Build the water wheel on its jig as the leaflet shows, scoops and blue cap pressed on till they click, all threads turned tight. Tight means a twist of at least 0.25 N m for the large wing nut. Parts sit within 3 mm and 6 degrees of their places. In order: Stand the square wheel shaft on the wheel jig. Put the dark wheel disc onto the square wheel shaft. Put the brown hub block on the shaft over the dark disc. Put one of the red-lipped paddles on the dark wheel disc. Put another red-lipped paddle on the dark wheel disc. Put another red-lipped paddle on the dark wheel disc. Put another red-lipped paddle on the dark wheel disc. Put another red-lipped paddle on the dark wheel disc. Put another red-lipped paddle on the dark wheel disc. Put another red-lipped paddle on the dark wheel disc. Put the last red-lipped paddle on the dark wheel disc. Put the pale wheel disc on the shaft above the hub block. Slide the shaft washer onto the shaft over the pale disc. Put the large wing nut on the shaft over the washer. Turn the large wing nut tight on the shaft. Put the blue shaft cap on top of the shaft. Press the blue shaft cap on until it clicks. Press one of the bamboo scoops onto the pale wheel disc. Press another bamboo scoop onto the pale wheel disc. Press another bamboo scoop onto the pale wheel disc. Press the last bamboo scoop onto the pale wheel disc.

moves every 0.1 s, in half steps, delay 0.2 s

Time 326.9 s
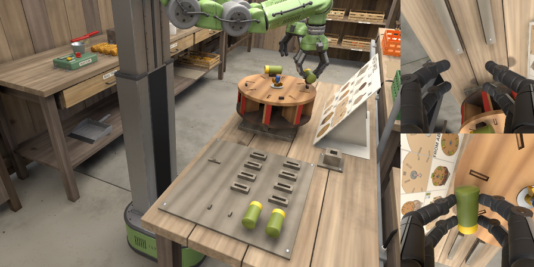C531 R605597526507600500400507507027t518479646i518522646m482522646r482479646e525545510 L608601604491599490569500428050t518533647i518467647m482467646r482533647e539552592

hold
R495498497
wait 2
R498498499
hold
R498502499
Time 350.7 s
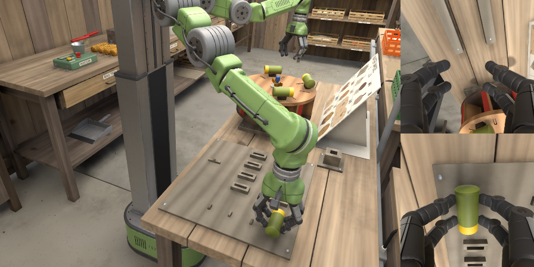C531 R547642384500600500410500544027t518479646i518522646m482522646r482479646e505549442 L608601603491599490569500428050t518533647i518467647m482467646r482533647e539552592

hold
hold
R497490503
R497482503t500514495i500478492m500478492r500521492
R499478502
R499476502500502500500t500513495i500480492m500479492r500520492
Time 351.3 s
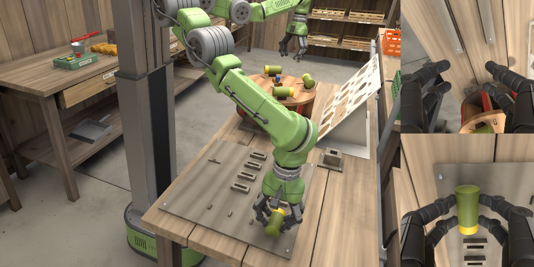C531 R547641384500600500410500544027t518479646i518522646m482522646r482479646e504550442 L608601603491599490569500428050t518533647i518467647m482467646r482533647e539552592

R499472506500508500500
R501468512500516500500i500480493m500480493r500520493
R506458525500524500500
R509452537500530500500
R510450549500534500500
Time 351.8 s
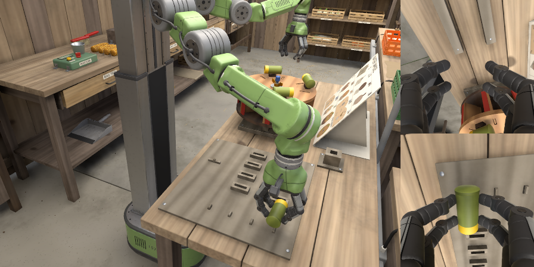C531 R548634386500600500414500552027t518479646i518522646m482522646r482479646e502552446 L608601603491599490569500428050t518533647i518467647m482467646r482533647e539552592

R512452559502536501500
R513458563502538501500
R513462565500538500500
R511464565500536500500
R512466567502536501500
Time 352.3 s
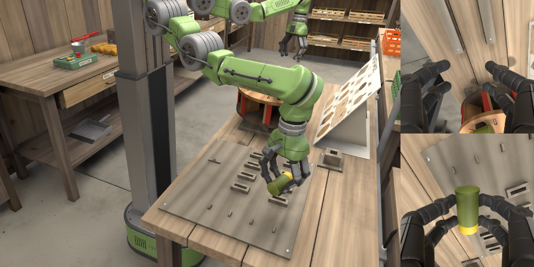C531 R551621400500600499436501577027t518479646i518522646m482522646r482479646e499557457 L608601604491599490569500428050t518533647i518467647m482467646r482533647e539552592

R510468568502538501500
R510470570502538500500
R508472570502536500500
R508474570502536501500
R506476570502538501500
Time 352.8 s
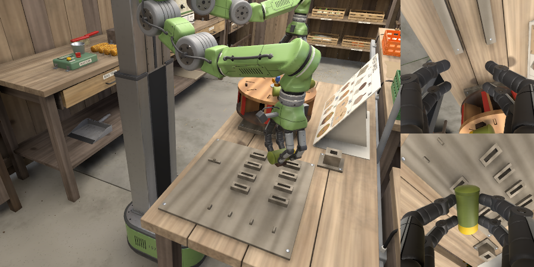C531 R555612419501600499466501594027t518479646i518522646m482522646r482479646e496560468 L608601604491599490569500428050t518533647i518467647m482467646r482533647e539552592

R506476570502538500500
R504478571500536500500
R503478573500536502500
R503480573502538501500
R502480571502538500500
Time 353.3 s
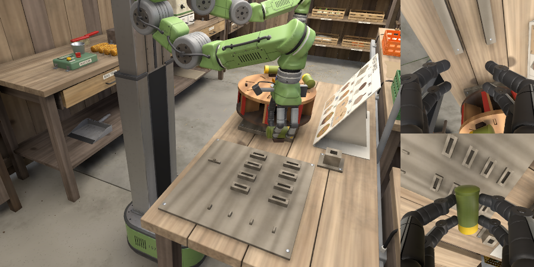C531 R556606438500600499500501600027t518479646i518522646m482522646r482479646e493562477 L608601604491599490569500428050t518533647i518467647m482467646r482533647e539552592

R500482572502536500500e488496527
R500482572502536500500
R499484572502536500500
R497486573500536500500
R497484573500538502500
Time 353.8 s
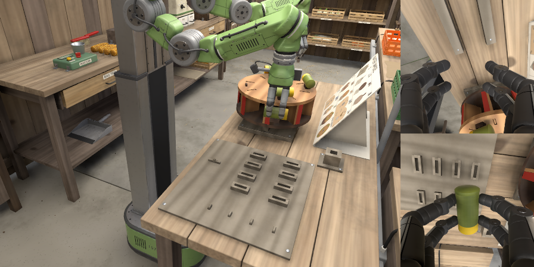C531 R557601458500600499535500594027t518479646i518522646m482522646r482479646e489562485 L608601604491599491569500428050t518533647i518467647m482467646r482533647e539551592

R495486573502538501500
R495488573502536500500
R492490572502536500500
R490490572502536500500
R488490573502536500500
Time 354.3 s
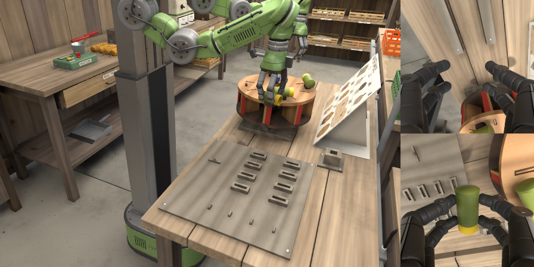C531 R556597480500600499568500574027t518479646i518522646m482522646r482479646e485563492 L608601604491599490569500428050t518533647i518467647m482467646r482533647e539552592

R489492575500536500500
R488494573500538500500
R486494573502538500500
R486494573502538500500
R484498572502536500500
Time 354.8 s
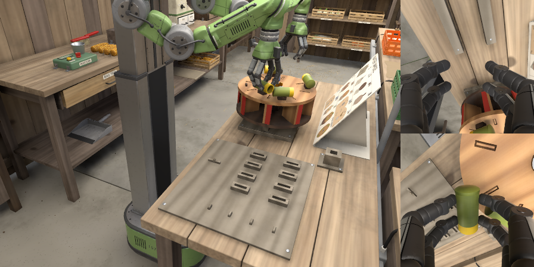C531 R554595498500600499587501549027t518479646i518522646m482522646r482479646e482561496 L608601604491599490569500428050t518533647i518467647m482467646r482533647e539552592

R482498572502536500500
R480500571502538500500
R480502571502538500500
R479504567502534501500
R479506558502532501500
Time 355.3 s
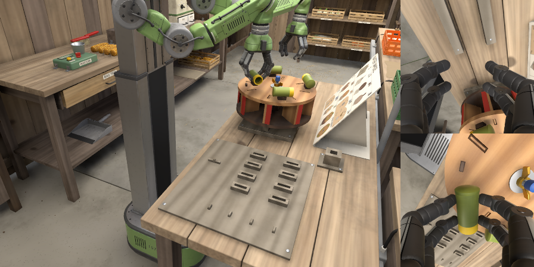C531 R549595520500600499599500513027t518479646i518522646m482522646r482479646e480561500 L608601604491599490569500428050t518533647i518467647m482467646r482533647e539552592

R481508543502524500500
R486506528502516500500t500512496r500519493
R491502512500508500500
R495500503500504500500
hold
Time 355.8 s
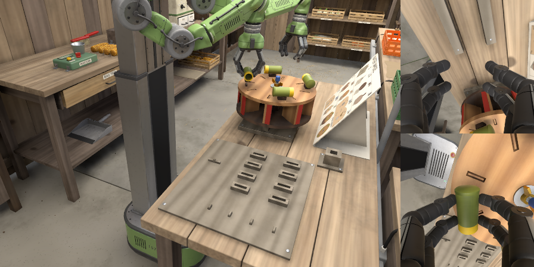C531 R546597531499600500600501493027t518479646i518522646m482522646r482479646e480562502 L608601604491599490569500428050t518533647i518467647m482467646r482533647e539552592

hold
R498500499
hold
R498502499t500512496i500481493m500481493
R497506497500498500500
R497512497e495504497
R497512497e495504497
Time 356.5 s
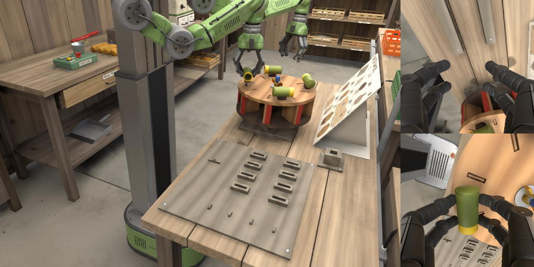C531 R546597531499600500600501493027t518479646i518522646m482522646r482479646e480562502 L608601604491599490569500428050t518533647i518467647m482467646r482533647e539552592

R498512499e496504499
R498510499e496504499
R496508499e496502499
hold
R498500500
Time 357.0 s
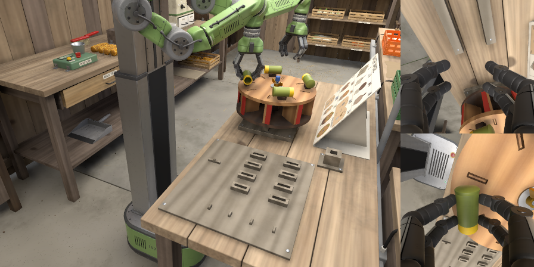C531 R546601530499600500600501494028t518479646i518522646m482522646r482479646e479563502 L608601604491599490569499428050t518533647i518467647m482467646r482533647e539552592

hold
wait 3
R498498499
R497498497
hold
hold
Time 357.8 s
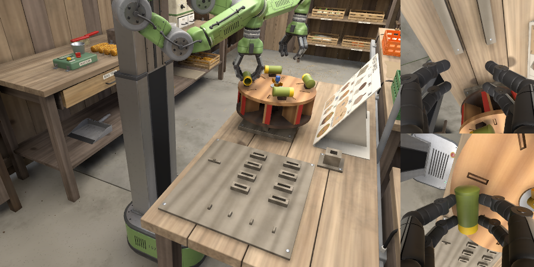C531 R546601530499600500600501493028t518479646i518522646m482522646r482479646e479563502 L608601604491599490569500428050t518533647i518467647m482467646r482533647e539552592

R498506499
R498512499
R498514499
R498520499
R498526499500500500500t500514495i500481493m500480493r500521493
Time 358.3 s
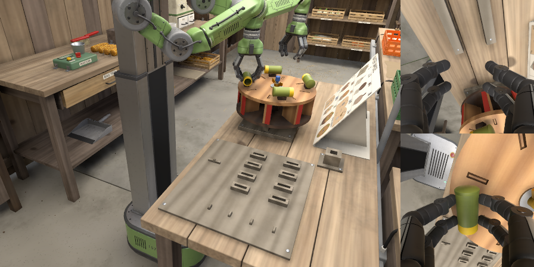C531 R546602530500600500600500494028t518479646i518522646m482522646r482479646e479564502 L608601604491599490569499428050t518533647i518467647m482467646r482533647e539552592

R498528499t500515494i500479492m500479492r500523491
R498518499t500517493i500477491m500477491r500526490
R498508499t500519493i500474490m500474490r500528488
R498498499t500521492i500471488m500471488r500531487
R498490499t500522491i500471487m500471487r500532485
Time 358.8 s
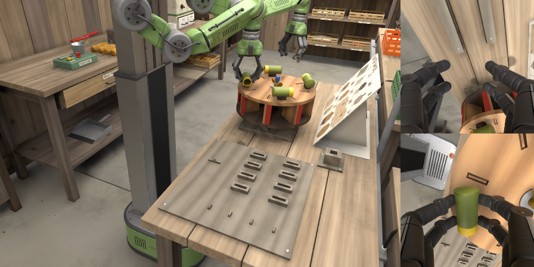C531 R545603530501600500600499493027t518478645i518521645m482521645r482478646e479565502 L607601604491599490569499428050t518533647i518467647m482467646r482533647e540552592

Rr500531486
R496492499t500520492r500530487
Rt500519492i500472488m500472488r500529487
hold
Rt500518493i500473488m500473488r500527488
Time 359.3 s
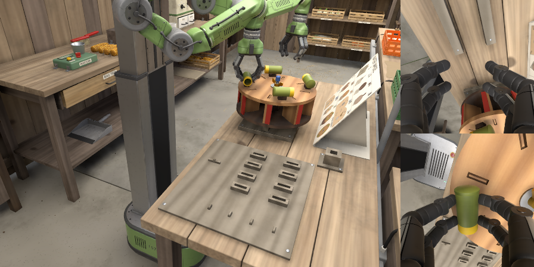C531 R546602530499600500600501494027t518479645i518522645m482522645r482479646e479564502 L608601604491599490569500428050t518533647i518467647m482467646r482533647e539552592

Rt500517493i500474489m500474489r500526489
R498498500
R498500499t500513496i500480493m500480493r500520493
R496500499t500505499i500493498m500493498r500507498
Rt500499500i500501500m500501500r500500499
Ri500501500m500501500r500499500
Rt500499500i500501500m500501500r500499500
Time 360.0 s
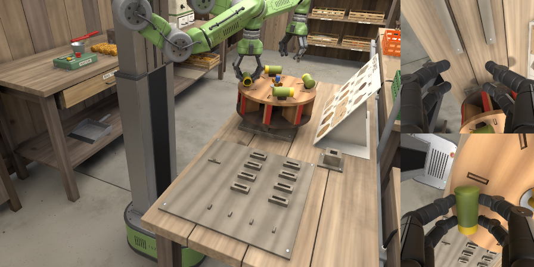C531 R545602530500600500600500494030t518478646i518523646m482523646r482478646e478564502 L608601604491599490569499428050t518533647i518467647m482467646r482533647e539552592

Rt500498500i500502500m500502500r500499500
Rt500495500i500505500m500505500r500494500
R498500499t500494500i500505500m500505500r500494500
hold
hold
R498496499
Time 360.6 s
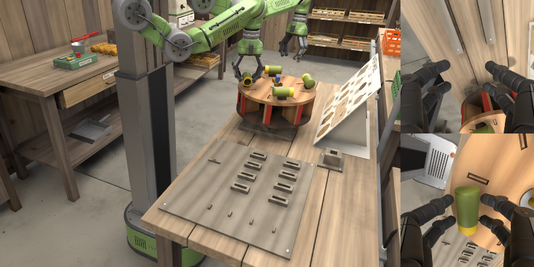C531 R546602530500600500600500494040t518472646i518528646m482528646r482472646e478564502 L608601604491599490569499428050t518533647i518467647m482467646r482533647e539552592

R498482499
R498468499t500497500i500504500m500504500r500496500
R499464496t500491500i500509500m500509500r500491500
R501466487t500486500i500514500m500514500r500486500
R506472464t500483500i500517500m500517500r500483500
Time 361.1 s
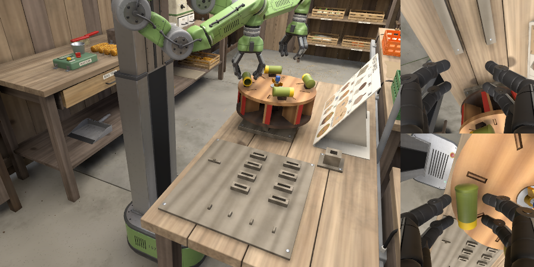C531 R546597530500600500600500494047t518468646i518531646m482531646r482469646e479561502 L608601604491599490569500428050t518533647i518467647m482467646r482533647e539552592

R511476440t500486500i500516500m500515500r500485500
R513480417t500491500i500510500m500510500r500490500
R514486402
R510490395
R503492392
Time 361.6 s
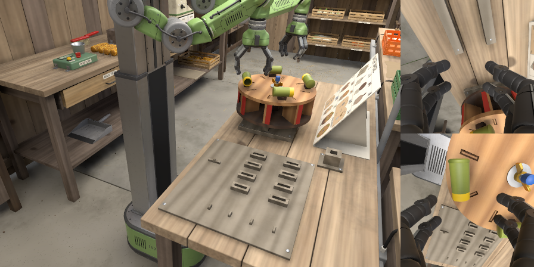C531 R549591515500600501600500494089t518448646i518552646m482552646r482448647e479555499 L608601604491599490569499428050t518533647i518467647m482467646r482533647e539552592

R495494392
R487494394
R477496401e483482488 Le500502500
R469498413e484490492
R471500437e485500495
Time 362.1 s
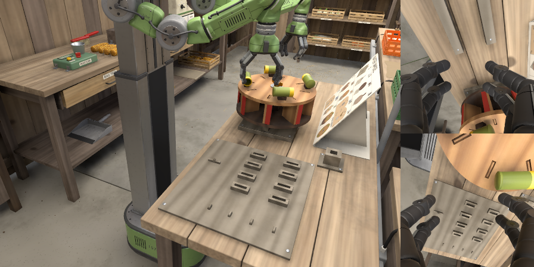C531 R549589489500600501600500494090t518447646i518553646m482553646r482447647e477553495 L608601604491599490569499428050t518533647i518467647m482467646r482533647e539552592

R474500461e485498499 Le500502500
R485498481
hold
R498500500
hold
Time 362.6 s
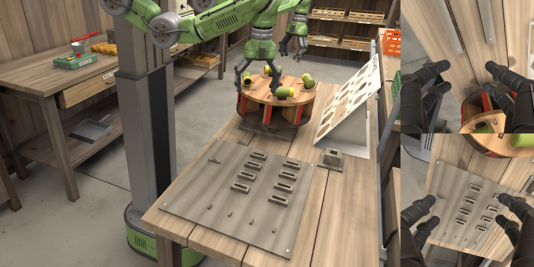C531 R543589474500600500600500494090t518447646i518553646m482553646r482447647e473551494 L608601604491599490569499428050t518533647i518467647m482467646r482533647e540552592

hold
hold
hold
hold
hold
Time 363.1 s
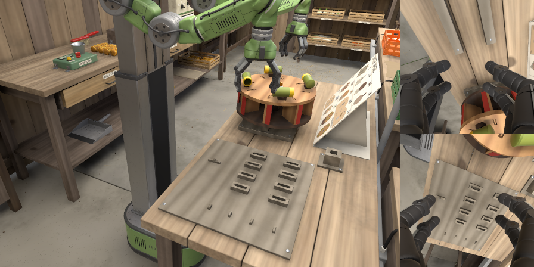C531 R543589474500600500600500494090t518447646i518553646m482553646r482447647e473551494 L608601604491599490569500428050t518533647i518467647m482467646r482533647e540552592

hold
hold
hold
hold
